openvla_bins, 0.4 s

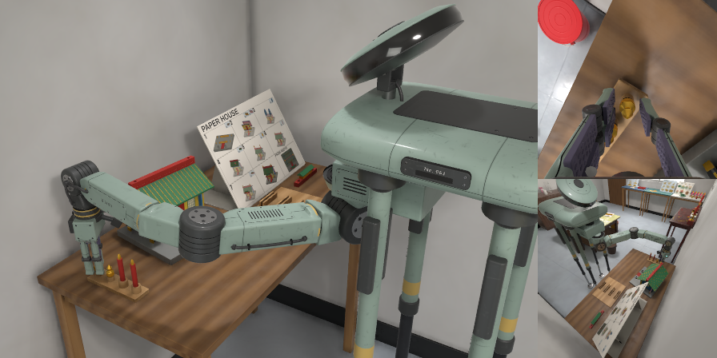R -441 216 1447, 1 89 45, 1 -45 89, 31. Base. Camera 893, -1 -89 -45

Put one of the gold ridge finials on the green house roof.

128 129 129 128 128 128 33 128 128 128
